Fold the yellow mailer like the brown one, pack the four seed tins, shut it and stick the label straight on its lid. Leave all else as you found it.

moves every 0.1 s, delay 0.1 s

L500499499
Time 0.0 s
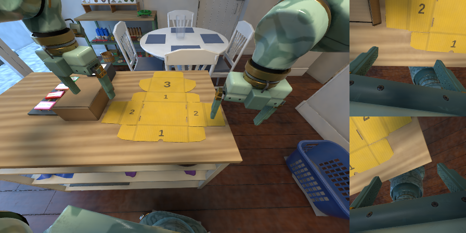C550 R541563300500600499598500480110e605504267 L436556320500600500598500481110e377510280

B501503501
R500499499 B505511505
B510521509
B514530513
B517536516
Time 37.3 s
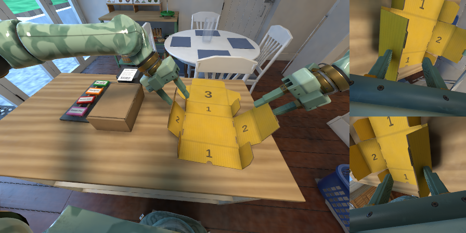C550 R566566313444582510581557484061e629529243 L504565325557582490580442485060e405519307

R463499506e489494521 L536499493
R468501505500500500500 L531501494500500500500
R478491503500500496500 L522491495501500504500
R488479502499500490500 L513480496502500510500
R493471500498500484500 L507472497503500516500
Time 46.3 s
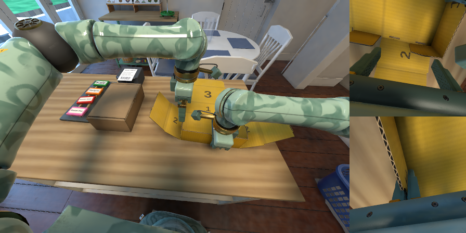C550 R535600300501600505518495598003e603541276 L506577325500600499482499402100e435521315

R500508500 L505499540
L507500549
R500509499 L507503549
L506515540
L504527529
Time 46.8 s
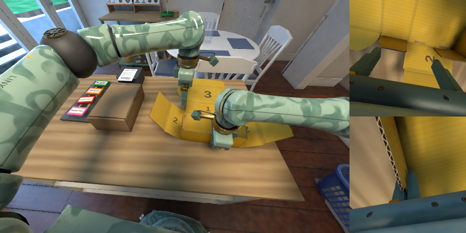C550 R535600300502600506518494598003e603541277 L509577346500600498482498402100e443525315

L502534517
L501532506
L501520501
L500507501501499500500
hold
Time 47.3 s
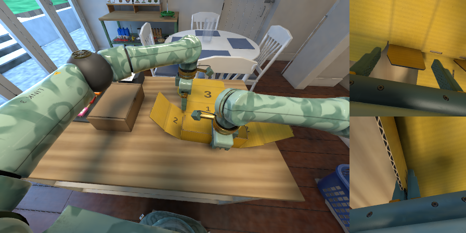C550 R535600300502600506518494598003e603541277 L510591352500600499482499402100e448534315

hold
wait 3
L500500502
hold
hold
L500500500
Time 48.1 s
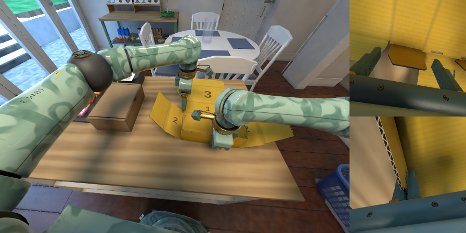C550 R535600300502600506518494598003e603541277 L509591352500600499483499401100e448535315

hold
L500499497
L499499489500501500500
L499498487
L499496490
L499493491
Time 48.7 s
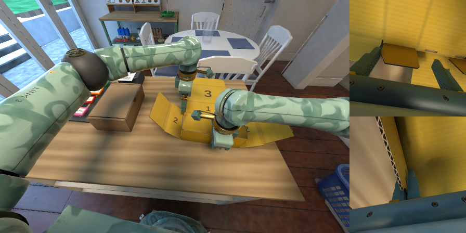C550 R535600300501600506518494598003e603541277 L509590348500600500482500402101e445534316

L499490489
L498489486
L498488484
L497489481
L497492480
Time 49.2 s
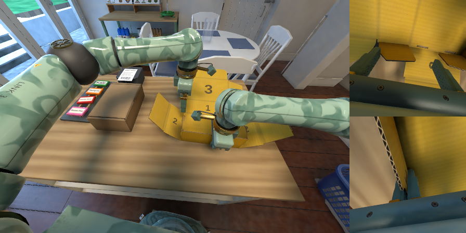C550 R535601300501600505517495598003e603542276 L508584342500600502482502402102e441529316

L498497480497501501494
L498500480
L498504480496500500488
L498507481
L498511482495501501488
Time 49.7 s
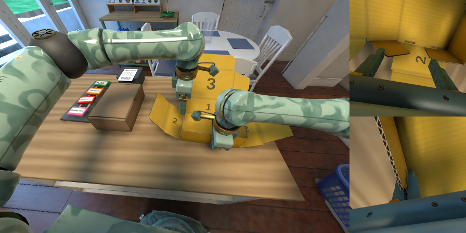C550 R535601300501600506517494598003e603542277 L507579334501600503482504402087e437525316

R500508501499501500500 L498514482
L498517484495500501489
L497519487
L497517492
hold
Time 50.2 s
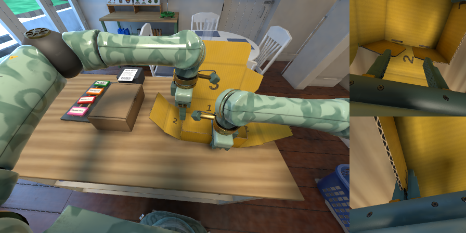C550 R535601300501600506517494598003e603542277 L506581326501600503482503402064e435525316

L499514502
hold
hold
L499512497494499502500
L499511492492498502500
L498512490491498502500
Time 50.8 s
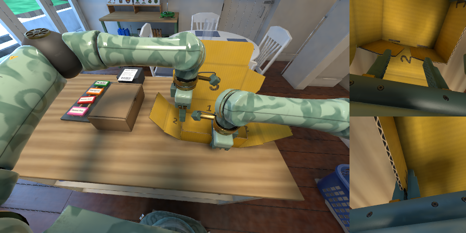C550 R535601300501600506517494598003e603542277 L506582324501600501482501402064e435525316

L498512491491499501500
L498510495
hold
hold
hold
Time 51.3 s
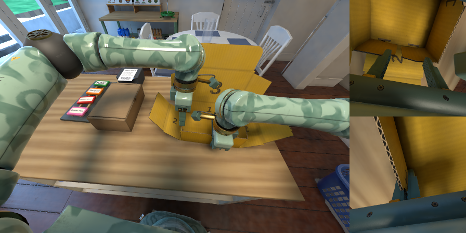C550 R535601300501600506517494598003e603542277 L505583320500600493484493402063e434525316

R500505501499501500517
R500499501
R500483501
R500466501499500500500
R500458501
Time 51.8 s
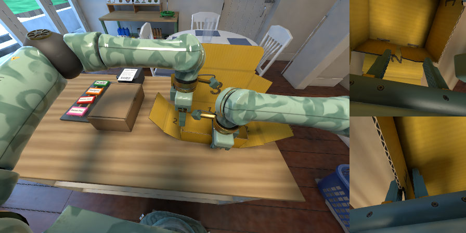C550 R535598299501600506517494598020e603539277 L505583319500600492484492402064e434525316

R501455501e500469499
R504451501
R510450501500503500511
R524464502503514503500
R539484503506527506500
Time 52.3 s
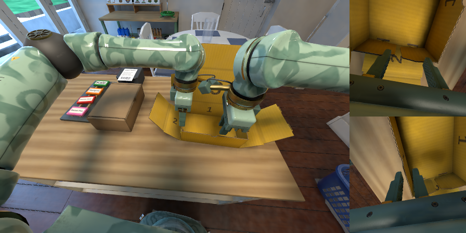C550 R537572300501600506519494598027e605521274 L505583319500600492484492402064e435525316

R547496504507533507500
R549500504507534507500
R549501504507535507500
R550501504507535507500
R549501504508534507500
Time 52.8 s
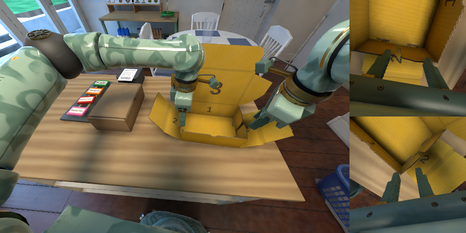C550 R558568301496598518566489574031e624521252 L505583319500600492484492402064e434525316

R549501504508534507500
R550500503507535507500
R550502504507534506500
R545511510507531506500
R538521516506527505500
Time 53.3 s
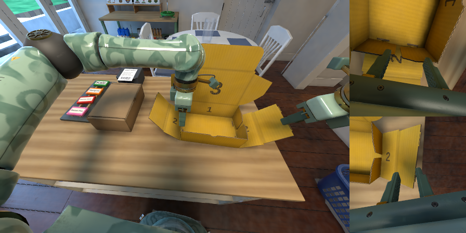C550 R588568302501593535599495510031e633527229 L505583319499600492484492402064e434525316

R524531522504516503500
R511535525
R503524517500500499500
hold
hold
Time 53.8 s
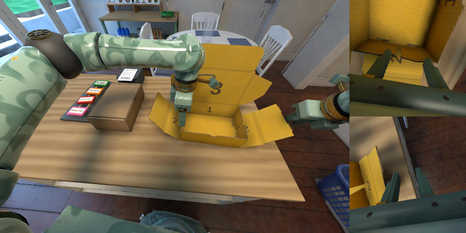C550 R600581312506591540599500484031e633532228 L505583319499600491484491402063e434525316

hold
R499501502500500500500
hold
R498500502500500500504
R496499504
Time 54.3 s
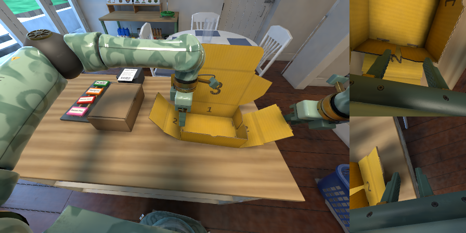C550 R599582312507591540599500484031e633532229 L505583319499600491484491402064e435525316

R492498505
R488497504
R484493504500500500506
R480487504
R477483504500500500510
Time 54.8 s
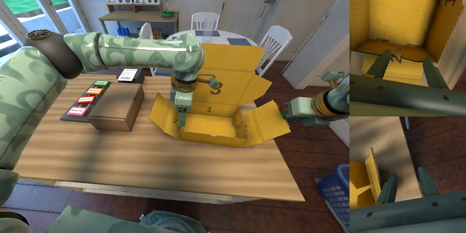C550 R594580314507591540599500484041e632531233 L505583319499600491484492402064e434525316

R475483505
R475486505500500500509
R474490505
R473493505499500500510
R473496505
